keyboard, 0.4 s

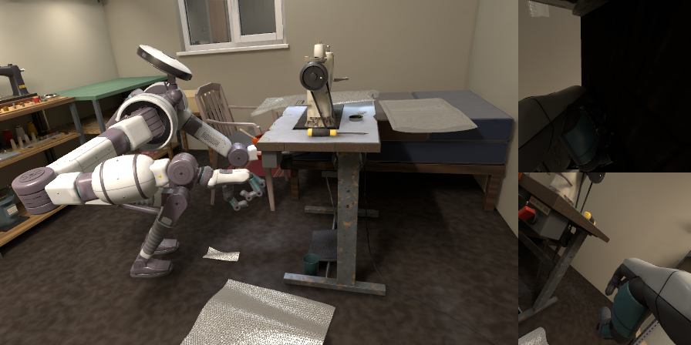R -61 510 967, 42 91 3, 90 -42 6, 15, tips 24 33 133, 26 83 136, 9 54 93. L 305 393 1690, -29 -61 -73, -95 11 29, 13, tips 25 -34 133, 26 -82 135, 9 -54 92. Base. Camera 1132, -3 39 92, 100 8 0

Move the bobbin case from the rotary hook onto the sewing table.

L> d1 s1 x3 thumb -1 -3 0 index 0 4 0
